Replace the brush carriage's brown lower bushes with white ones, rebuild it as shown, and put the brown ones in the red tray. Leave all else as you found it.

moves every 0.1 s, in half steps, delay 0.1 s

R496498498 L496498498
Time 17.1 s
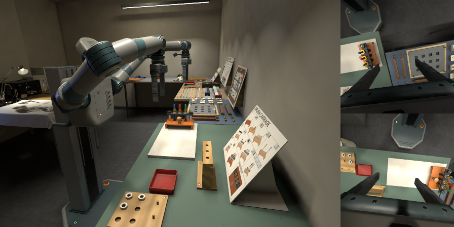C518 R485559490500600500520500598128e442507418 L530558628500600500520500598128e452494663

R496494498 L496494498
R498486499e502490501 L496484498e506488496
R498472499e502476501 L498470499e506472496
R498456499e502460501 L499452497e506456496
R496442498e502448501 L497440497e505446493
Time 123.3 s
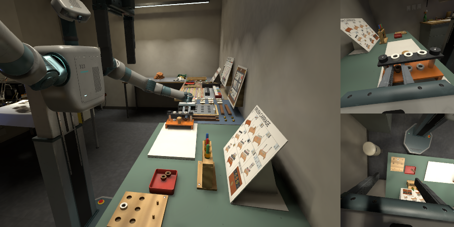C518 R467510380500600500521500598128e403473332 L525616572484536408401500517025e456563623

L505494541
L510492565
L512484576
L511458569503500499500
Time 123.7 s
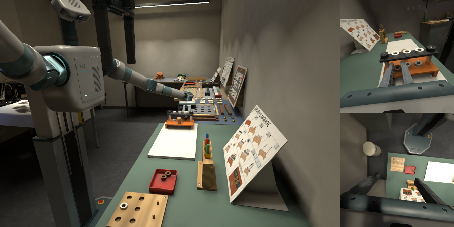C518 R467510380500600500521500598128e403473332 L526616579485535408401500517025e458563622

L506428548
L500398522507500499500
L493386495507502499500e468440552
L486398455510502497500e458440556
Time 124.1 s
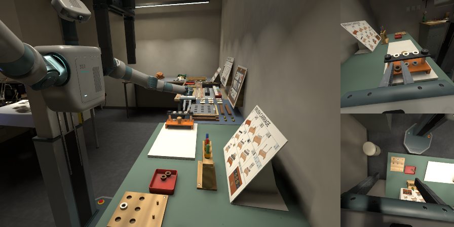C518 R467510381500600500521500598128e403473332 L528605586485538409401500517025e460558624

L479424418510502497500
L471456387510504496500
L465480367512504496500
L464494356512504496500
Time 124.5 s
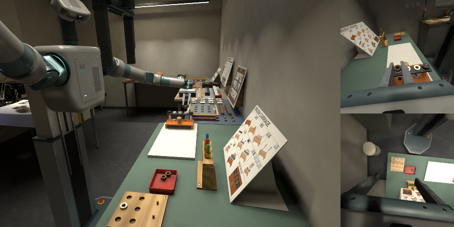C518 R467510380500600500521500598128e403473332 L525594574483544412402500519025e453549632

L463500351512504496500
L463500351512504496500
L463500351513504495500
L463502351513504495500
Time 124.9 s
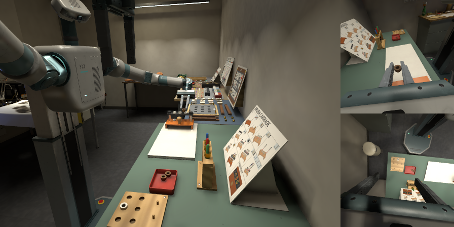C518 R467510380500600500521500598128e404473332 L520594551482551416402500521025e451549633

L466502350513504495500
L465502352513504495500e546522461
L466500350515504495500
L465500352515504495500
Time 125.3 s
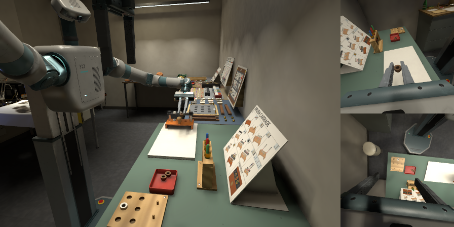C518 R467510380500600500521500598128e404473332 L515595528481558420403501524025e455552629

L465500352515504495500
L464500354513504495500
L464500354512504496500
L464500354512504496500
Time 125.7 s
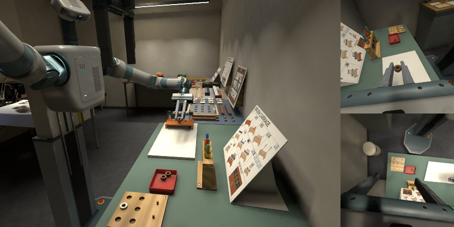C518 R467510380500600500521500598128e404472332 L510595505481564426403501526025e465556620

L464500354513504495500
L464500354515504495500
L464500354515504495500
L464498356515504495500
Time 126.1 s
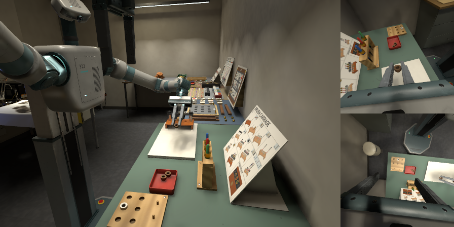C518 R467510380500600500521500598128e403472332 L505596484480569431404501528025e478561605

L466500356513504495500
L466500356513504495500e567500357
L466504356513504495500e560498347
L467516359513504495500
